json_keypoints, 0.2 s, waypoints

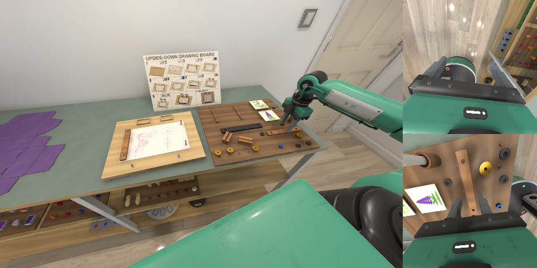R 406 -592 58, 0 0 -100, -98 20 0, 40. L 199 602 44, 0 -1 -100, 98 -19 0, 110. Base. Head -23 46. Camera 125 -32 487, 64 -27 -72, -39 -92 0
{"right": {"points": [405.9, -591.7, 178.1, 434.8, -597.9, 58.0, 376.2, -585.8, 58.2]}, "left": {"points": [199.5, 603.2, 164.5, 263.3, 589.4, 44.6, 135.6, 614.0, 44.3]}, "base": [0.0, 0.0, 0.000], "head": [-0.404, 0.797]}

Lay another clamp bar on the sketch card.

{"right": {"points": [406.1, -590.6, 165.3, 435.0, -596.5, 45.2, 376.3, -584.9, 45.4]}, "left": {"points": [199.7, 603.3, 164.3, 263.4, 589.5, 44.5, 135.8, 614.1, 44.2]}}
